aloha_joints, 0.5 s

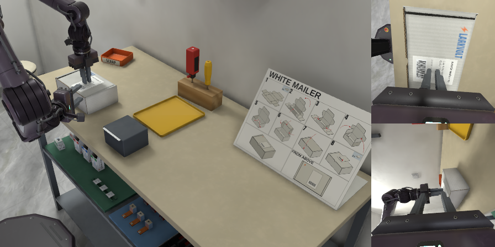R joints -2 54 -78 103 53 15 -53, 369 -129 155, 86 51 -9, -8 -4 -100, 40. L joints 75 10 -108 67 -65 -6 59, 496 34 97, 0 0 -100, 100 1 0, 10. Torso joints 939. Base. Camera -199 -1274 886, 57 59 -58, 72 -69 1
[1.303, 0.167, -1.892, 1.166, -1.132, -0.106, 1.025, 0.09, -0.030, 0.943, -1.366, 1.789, 0.921, 0.261, -0.924, 0.37, 0.939, 0.000, 0.000, 0.000]

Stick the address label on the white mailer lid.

[1.271, 0.215, -1.889, 1.292, -1.118, -0.183, 1.088, 0.09, -0.031, 0.941, -1.366, 1.787, 0.922, 0.262, -0.923, 0.37, 0.939, 0.000, 0.000, 0.000]
